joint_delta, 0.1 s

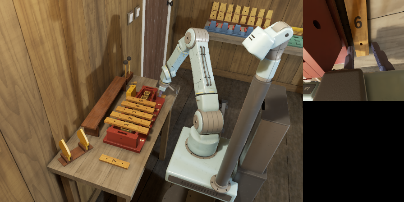R joints 61 44 15 114 -9 19 -54, 403 -354 31, 20 1 -98, 3 -100 0, 40. Torso joints 516. Base. Camera 59 870 979, 24 -75 -62, -94 -35 5

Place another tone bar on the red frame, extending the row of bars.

R498516496498501484503500 B500500500
